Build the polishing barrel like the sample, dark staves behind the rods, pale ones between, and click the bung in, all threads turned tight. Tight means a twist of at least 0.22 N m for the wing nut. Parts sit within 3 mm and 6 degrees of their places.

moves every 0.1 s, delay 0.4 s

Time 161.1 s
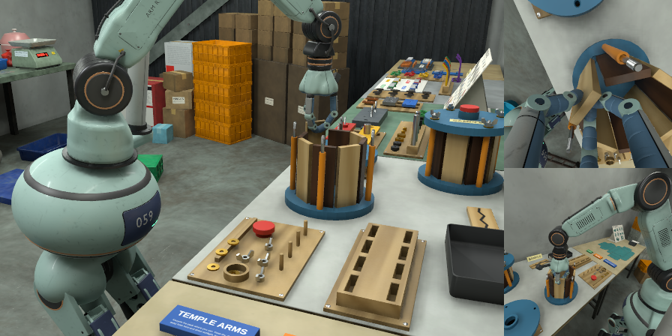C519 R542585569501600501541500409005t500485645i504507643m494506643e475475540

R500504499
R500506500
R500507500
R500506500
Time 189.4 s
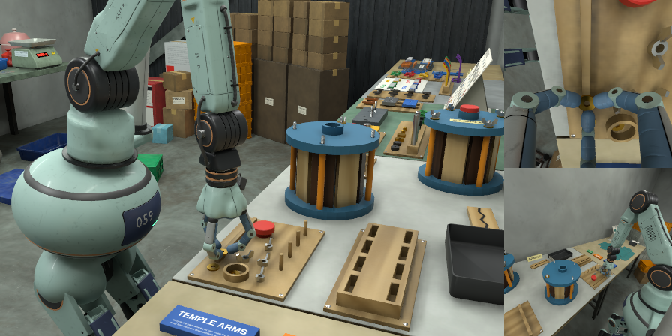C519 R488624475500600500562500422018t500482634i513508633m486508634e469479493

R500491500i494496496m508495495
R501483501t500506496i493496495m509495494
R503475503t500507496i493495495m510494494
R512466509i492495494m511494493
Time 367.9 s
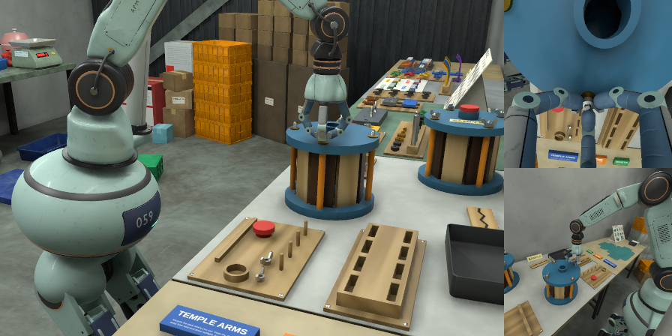C519 R541581529501600500567500425015t500484632i515508632m488507632e469470525

R499500500499560500500i497501499m503497498
R499500500499560500500t500501500i498501499m502498498
R499500501499560499500t500501500i499500500m501499500
R499501501499557499500t500499500i500501500m499500500
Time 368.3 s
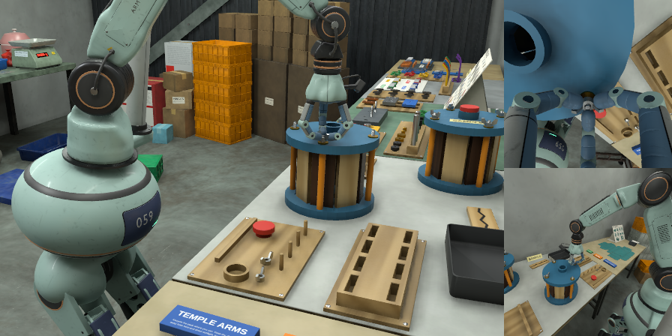C519 R541581529500600500473500404015t500484632i515508632m488507632e469471525

R500501501500537500500t500496500i502502500m497501500
R500500500500515500500t500494500i503504500m495503500
R500500500500503500500t500491500i507506500m490506500
Ri508507500m492505500
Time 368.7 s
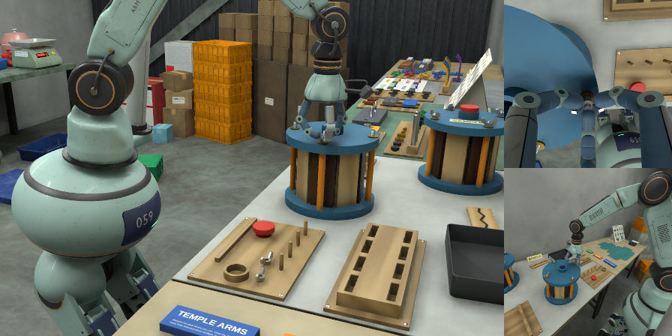C519 R541581529500600499413500451015t500485632i516508632m488507632e469471525

Ri507506500
Ri501501500
Ri498499500
R500500500500497500500
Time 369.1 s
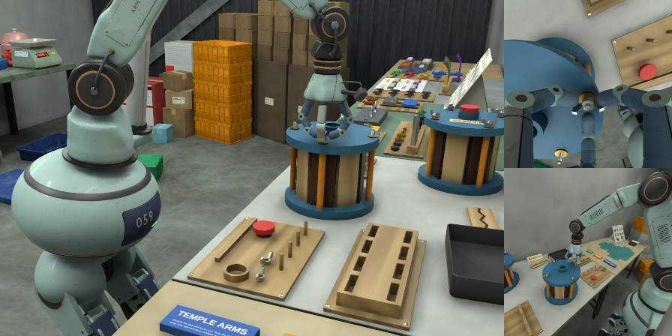C519 R541581529500600500404500472033t500476632i522513632m480512632e469471525

R500500500500479500500
R500501500500458500500
R500501500500448500500
R500501500501445500500
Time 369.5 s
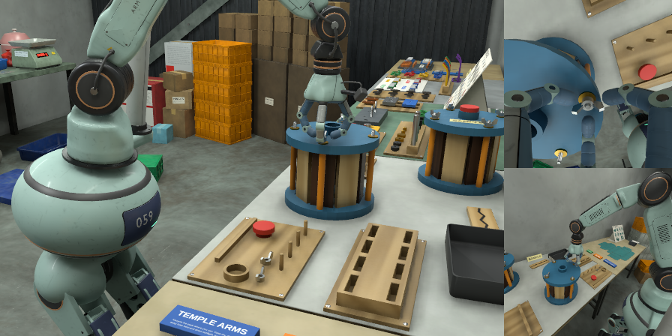C519 R541581529500600500404500471037t500474632i523514632m478513632e469471525

R500500500501444500500
R500500500500445500500
R500500500500445500500
R499500500500445501500
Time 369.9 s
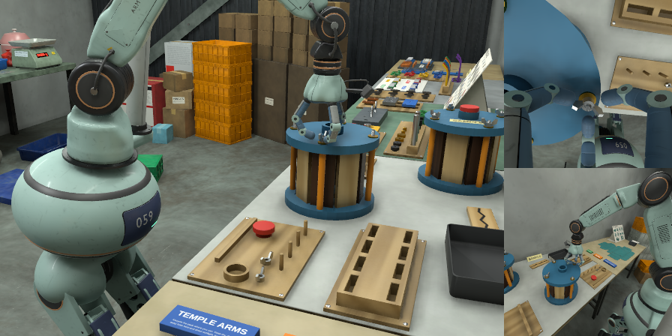C519 R541581529500600500447500415036t500474632i522513632m478513632e469471525

R499500500501445501500
R500500500501445500500
R501500499501445500500
R500500500500445500500
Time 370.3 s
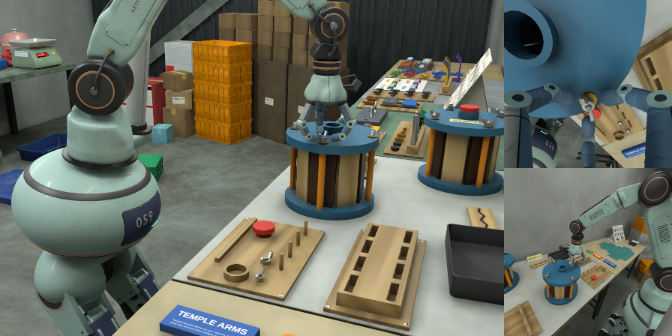C519 R541581529500600499526499403036t500474632i522513632m478513632e469471525

R500500500500444500500
R500500500500445500500
R500500500500445500500
R500500500500444501500i500499500
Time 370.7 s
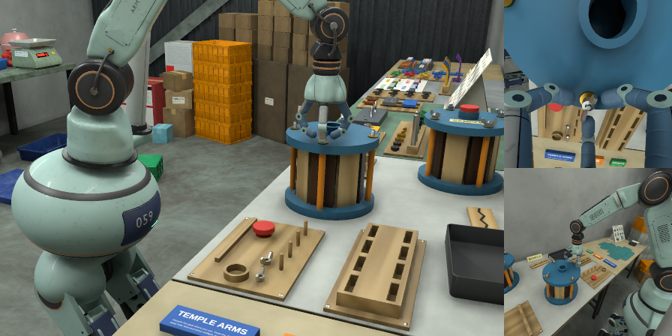C519 R541581529500600500583500445036t500474632i522513632m478513632e469471525

R500500500501445501500
R500500500501444500500
R500500500500444500500
R500500500500445500500
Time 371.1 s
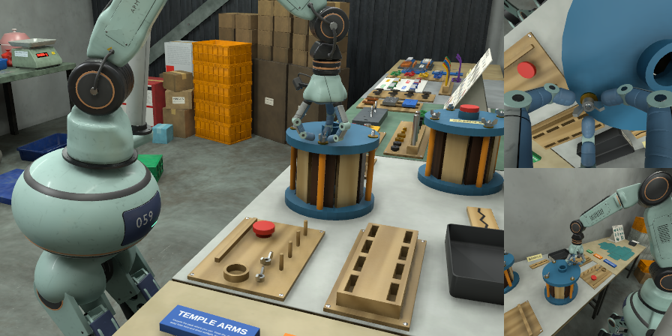C519 R541581529501600500597499524036t500474632i523513632m478513632e469470525

R500500500500445500500
R500500500500445500500
R500500501500445501500
R500500500501444501500t500504500i496498500m503498500
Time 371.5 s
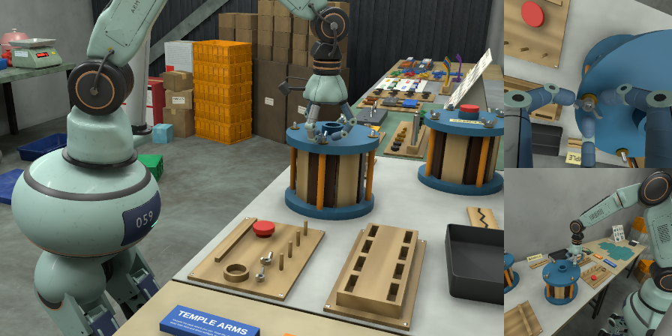C519 R541581529500600500539500592036t500474632i523513632m478513632e469471525

R500500500501445500500t500501500i499500500m501499500
R500500500501447500500t500502499i496498498m504497498
R500500500500465500500t500504497i494497496m508496495
Rt500508496i490494494m511494494
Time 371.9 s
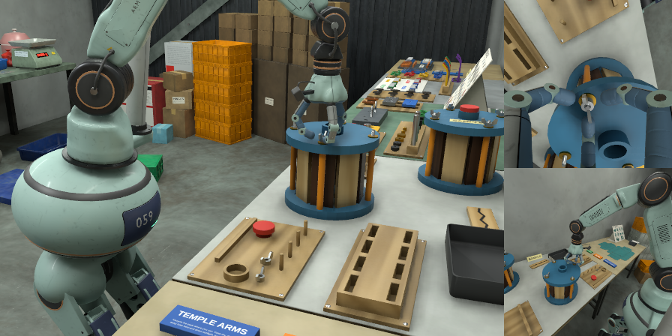C519 R541581529499600500468500595036t500474632i523513632m478513632e469471525

R500500500500498500500i492495496
Rt500501503i500500504m500500504
Rt500500504i506503505m499500505
R501500499500503499500t500501503
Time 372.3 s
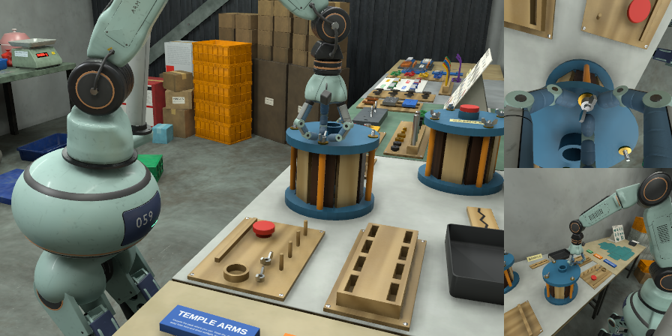C519 R541581529499600500420499559024t500479630i517510630m483510629e469471525

R500500500500522500500t500501500i498499500m501498500
R500500500500545500500t500504498i491495496m506495496
R501500500499557500500t500507496i486492493m510493493
R501500499499560500500
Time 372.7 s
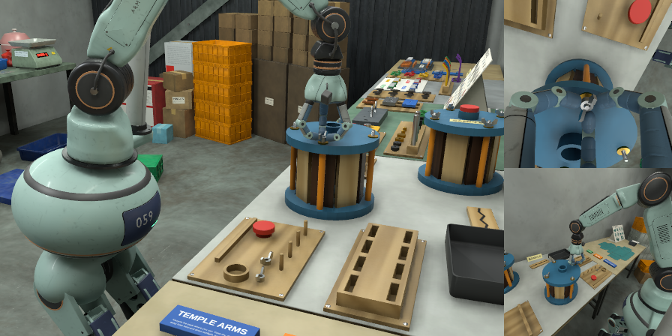C519 R541581529500600500420500560020t500483632i517510632m486509632e469471525

R500500499500561500500i493496497m507494495
R500500499500560500500t500503498i495497498m503495497
R500500499499560500500t500502499i497498499m502496498
R500501499499560500500t500501500i499499500m500496499
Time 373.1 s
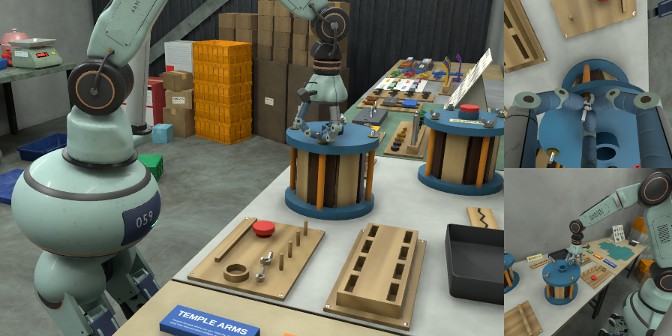C519 R541581530500600500473500596011t500485631i511506630m490509631e469471525

R500501499500561500500t500501500i500499500m499497500
R499501498500560500500t500499500
R499501498500561500500i501500501m499497500
R499501499499560500500m498497500
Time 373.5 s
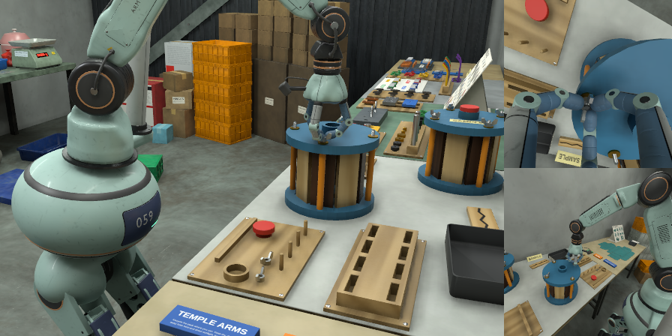C519 R541581530500600500558500582011t500486631i511506630m490509631e469471525

R498501499499561500500t500499501i501501501m499498500
R498501499500561500500
R498500500500560500500m499498500
R498500500499560500500i501501501
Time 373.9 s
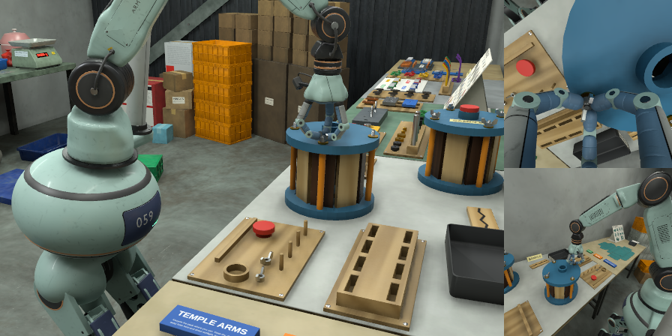C519 R542581529500600500600500495012t500485631i511506630m489509632e469471525

R499501500499560500500i502501502m497498501
R499501500500560500500i503501502m496498501
R499500501500561499500i502501501
R499500501499562500500m495497501
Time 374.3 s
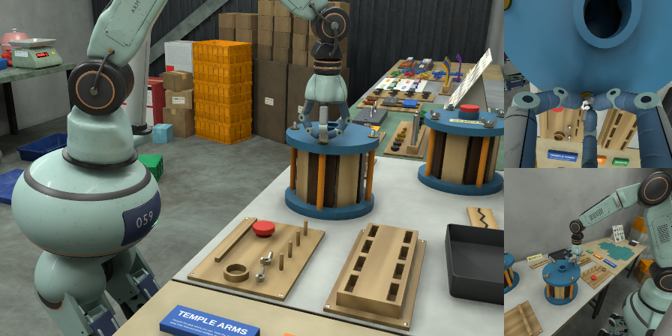C519 R541581529500600500567500426014t500484632i512507631m489510632e469471525

R498500501499560500500
R499500501499561500500t500495501i504502500m491499501
R499500501500560500500t500491500i508505500m486502500
R500500501500557500500i507504500m486503500
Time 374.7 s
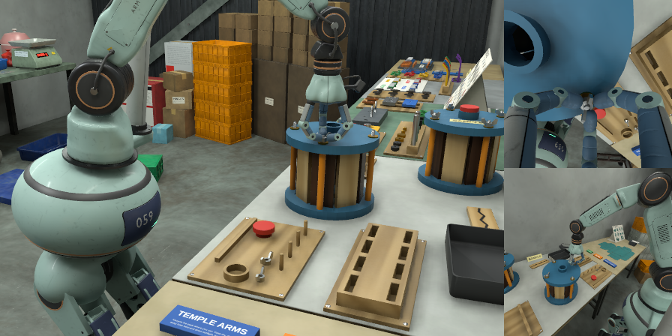C519 R541581529500600500474500404016t500484632i514508633m488510632e469471525

R500500501499538500500t500495500m489502499
R500500501499514500500m496502499
Rm503501500
Rm506500501
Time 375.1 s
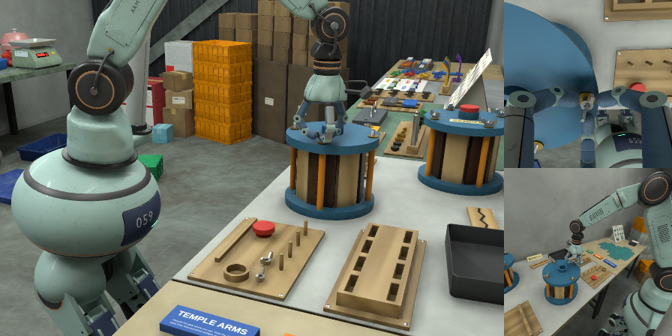C519 R541581529500600500413500450030t500478633i519511633m479511633e469471525

R500501500500497500500
R500501500500478500500m503500500
R500501500501455500500
R500500500501443500500
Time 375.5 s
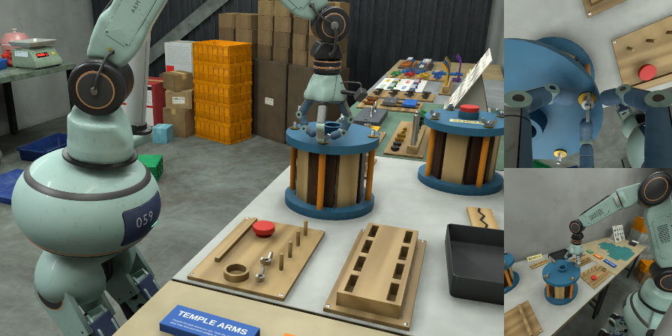C519 R541581529500600499404500471038t500474633i522513633m474513632e469471525

R500500499500441500500
R500500500500442500500
R500500500501440500500
R500500500501440501500
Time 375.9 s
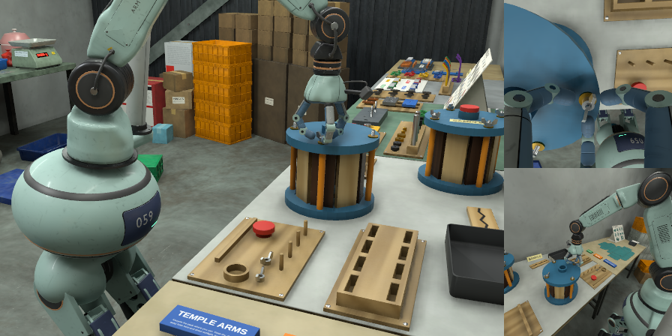C519 R541581529500600500426500433035t500474633i522513633m478513633e469471525

R500500500500442500500
R500500500500441500500
R500500500500441500500
R500500500501440500500
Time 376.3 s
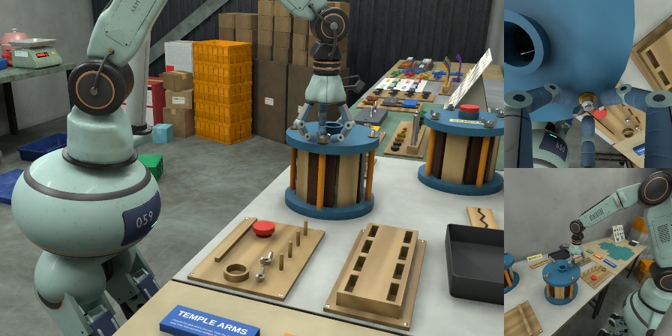C519 R541581529500600500504500400036t500474633i522513633m478513633e469471525

R500500500501440501500
R500500500500441501500
R500501500500442500500
R500500500501441500500
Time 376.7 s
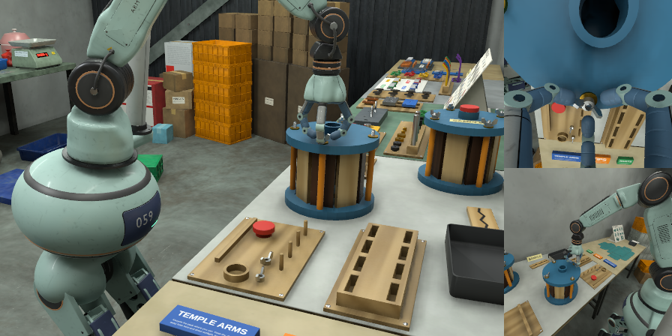C519 R541581529501600500586499449035t500474633i522513633m478513633e469471525

R500500500501441500500
R500500500500441500500
R500500500500440500500
R500500500500441500500
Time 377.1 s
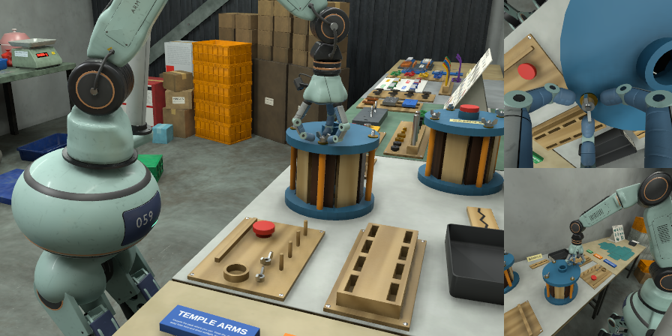C519 R541581529500600500594500534036t500474633i522513633m478513633e469471525

R500500500500441500500
R500500500500441500500
R500500500500441501500
R500500500500441501500
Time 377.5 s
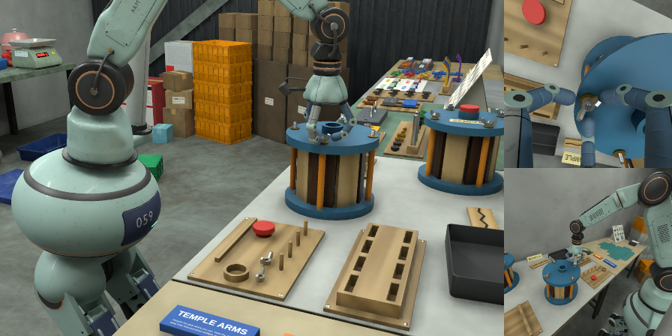C519 R541581529500600500534500594036t500474633i522513633m478513633e469471525

R500500500501442500500t500504500i496497500m504497500
R500500500501441500500t500510500i495497500
R500500500500444500500t500499500m504497500
R500500501500462500500t500498499i495497500m505498500
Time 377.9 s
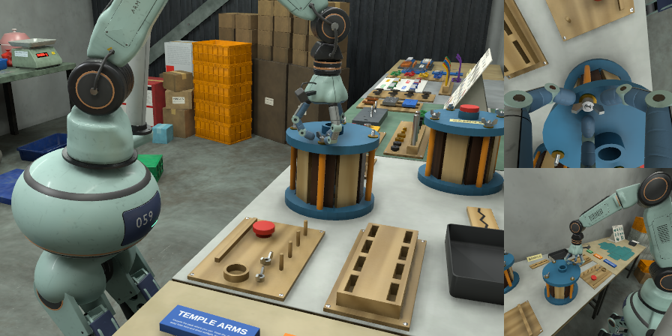C519 R541582529499600500459500591036t500474633i522513633m478513633e469471525

R499500502500485500500i496498500m505498500
Rt500503498i498499498m502499498
Rt500508497i495497496m505497496
Rt500511496i491495494m508495494
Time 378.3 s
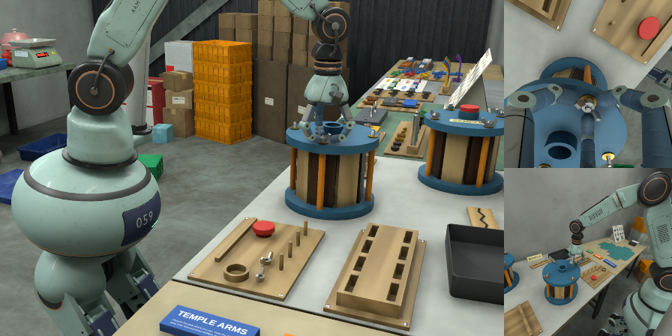C519 R541582529500600500404500528027t500475633i517510633m482510633e469471525

R500500500500503500500t500510496i491495495m508495495
R499500500500522500500t500509496i492495495m507496496
R500500499500545500500t500503499i495497498m504499499
R500500499500557500500
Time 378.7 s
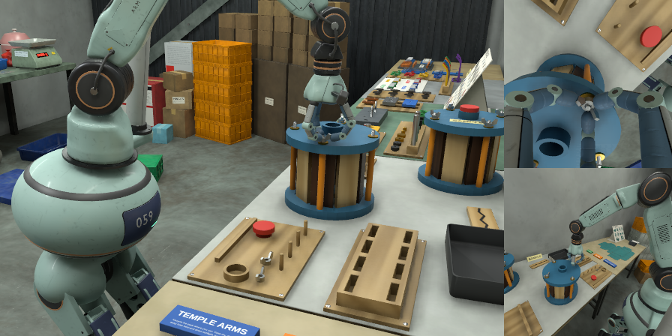C519 R541581529500600500403500526017t500479632i512507630m488507630e469471525

R500500499499559500500t500504498i494497497m505499498
R499501500499559500500t500505497i493496495m506498496
R499501500500559500500m507497496
R499501500500560499500m506498496
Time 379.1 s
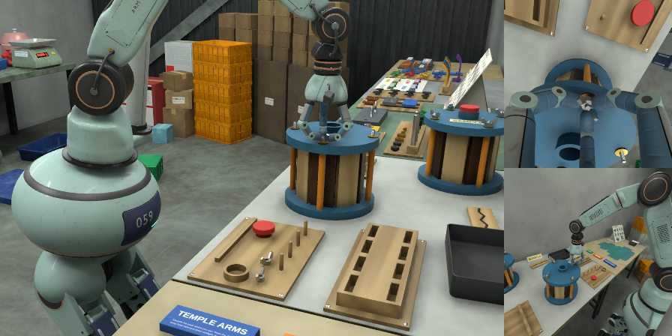C519 R541581529499600500431499573014t500482631i512507631m488506630e469471525

R499500500499559500500
R499500500499559500500
R499500500500560500500
R499500500500559500500
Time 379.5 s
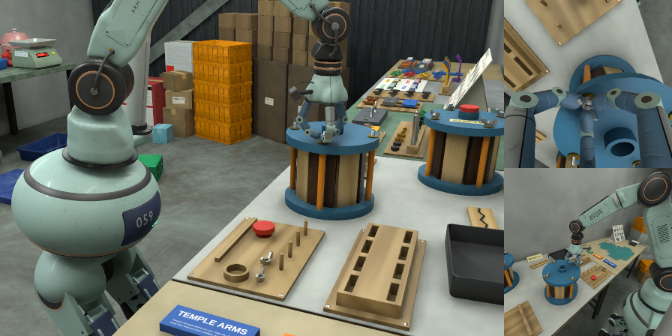C519 R541581529500600501502499600014t500483631i512507631m488506630e469471525

R500500500499559500500
R500500500499559500500
R500500500500560500500
R500500500500560500500
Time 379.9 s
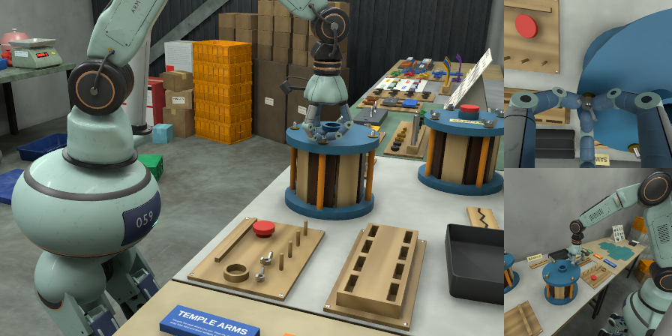C519 R541581529500600501578499562014t500483631i512507630m488506630e469471525

R500500500499560500500
R500500501499559500500
R500500500500559500500
R500500500500558500500
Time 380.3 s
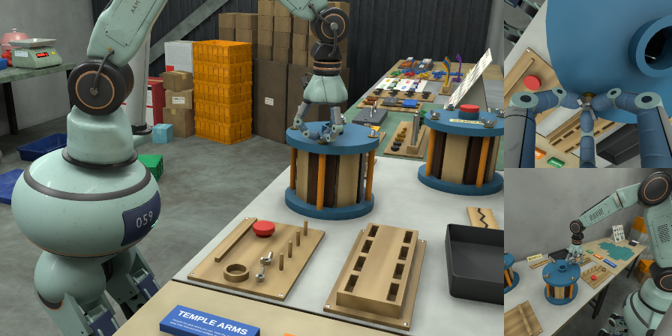C519 R541581529500600501598500479014t500483631i512507630m488506630e469471525

R500500500499559500500
R500500500499560500500
R500500500499560500500
R500500500500559500500
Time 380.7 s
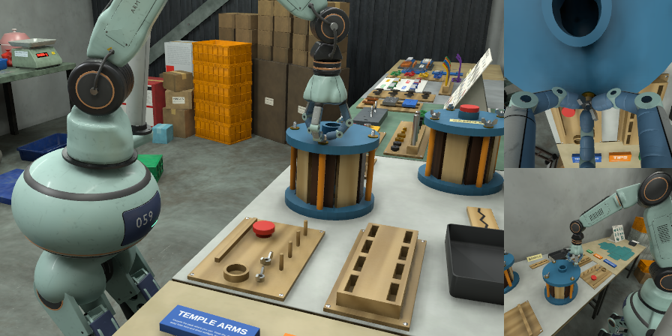C519 R541582529500600500537500407014t500483631i512507630m488505630e469471525

R500500500500560500500i493496496m506498497
R500500500499559500500t500502498i497498497m503500498
R500500500499556500500t500497500i504502500m496504501
R500500500500536500500t500493501i509505502m491507503
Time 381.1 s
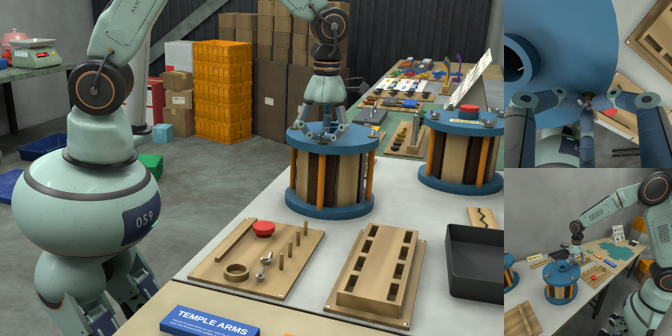C519 R541582529500600499461499408014t500483631i512507630m488505630e469471525

R500500499500514500500t500492502i510506503m489507503
Rt500493502i507504502m493504502
Rt500495501
R500500500500497500500t500499500
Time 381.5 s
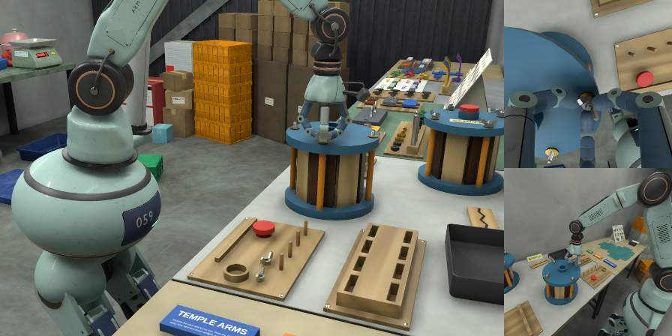C519 R541582530499600500405499469021t500480631i515509631m485508631e469471525

R500500500500479500500t500501499
R500500500500457500500
R500501500501446500500
R500501500501445500500
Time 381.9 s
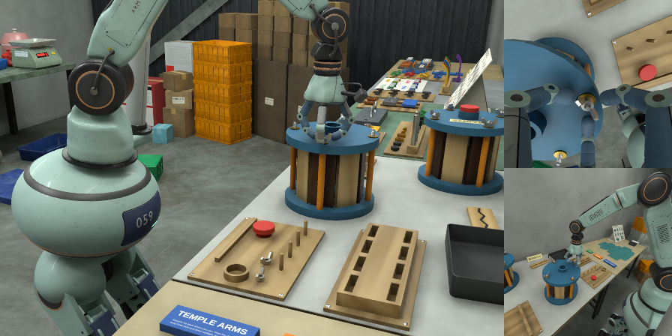C519 R541582529499600500405499470036t500473633i522513633m478512633e469471525

R500500500500445500500
R500500500500445500500
R500500500501445500500
R500500500501444500500
